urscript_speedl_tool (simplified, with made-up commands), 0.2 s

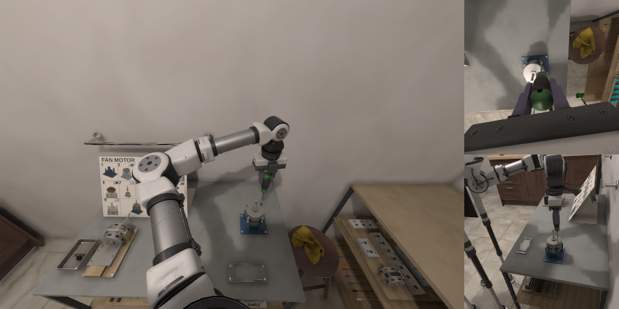R 133 440 439, -1 100 0, 99 1 13, 31. Base. Camera 706, 0 58 81, 100 0 0

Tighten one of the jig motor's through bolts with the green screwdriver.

speedl(in_tool([-0.001, 0.000, -0.027, 0.00, -0.01, 0.60]), a=5)
rq_move(204)
set_base([0.000, 0.000, 0.00])
